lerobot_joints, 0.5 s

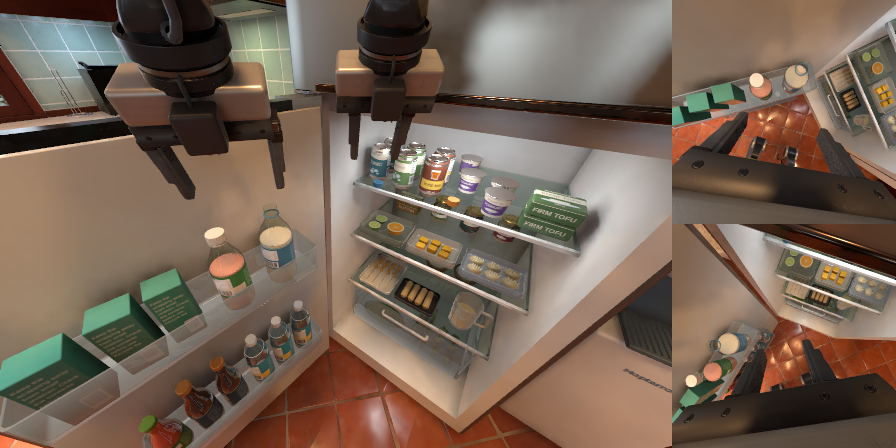R joints 145 27 -118 99 115 -79 71, 457 -119 234, 38 -8 -92, -18 -98 1, 50. L joints 146 25 -112 108 -61 78 -101, 398 75 223, 35 4 -94, 12 -99 0, 96. Torso joints 358. Camera 126 -13 347, 80 -12 -59, -14 -99 0
{"right_j1.pos": 144.8, "right_j2.pos": 26.9, "right_j3.pos": -118.1, "right_j4.pos": 99.0, "right_j5.pos": 115.3, "right_j6.pos": -79.1, "right_j7.pos": 71.3, "right_grip.pos": 46, "left_j1.pos": 146.3, "left_j2.pos": 24.8, "left_j3.pos": -112.2, "left_j4.pos": 107.9, "left_j5.pos": -61.2, "left_j6.pos": 78.4, "left_j7.pos": -100.7, "left_grip.pos": 87, "t1.pos": 358.2}

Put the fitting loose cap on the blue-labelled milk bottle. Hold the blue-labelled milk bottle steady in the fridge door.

{"right_j1.pos": 141.8, "right_j2.pos": 21.8, "right_j3.pos": -122.1, "right_j4.pos": 95.5, "right_j5.pos": 105.2, "right_j6.pos": -72.1, "right_j7.pos": 77.5, "right_grip.pos": 46, "left_j1.pos": 145.9, "left_j2.pos": 19.7, "left_j3.pos": -115.4, "left_j4.pos": 108.5, "left_j5.pos": -70.0, "left_j6.pos": 72.9, "left_j7.pos": -92.6, "left_grip.pos": 87, "t1.pos": 357.8}
